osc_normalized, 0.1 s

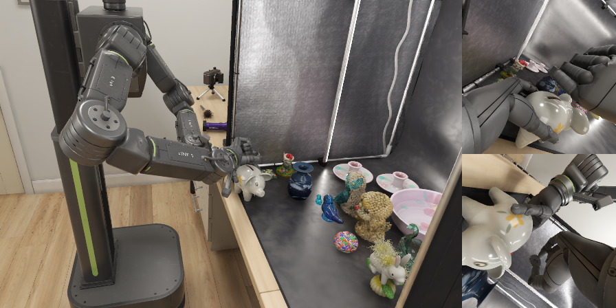R 426 -300 879, 98 16 -12, -17 98 -7, 9, tips 14 23 90, 15 54 92, 6 36 57, -8 35 51, -18 34 46. L 402 -293 805, 32 -90 -29, -94 -34 0, 71, tips 12 5 105, 18 -78 105, 3 -78 106, -10 -73 102, -22 -73 91. Camera 132 -1100 1322, 23 86 -47, 97 -23 5

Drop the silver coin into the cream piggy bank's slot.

[-0.027, 0.003, -0.024, -0.015, -0.024, 0.077, 1.00, 0.000, 0.000, 0.000, 0.000, 0.000, 0.000, 0.000, 0.000, 0.000, 0.000, 0.000, 0.000, 0.000, 0.000, 0.000, 0.000, 0.000, 0.000, 0.000, 0.000, 0.000, -0.37, 0.000, 0.000, 0.000, 0.000, 0.000, 0.000, 0.000, 0.000, 0.000, 0.000, 0.000, 0.000, 0.000, 0.000, 0.000]
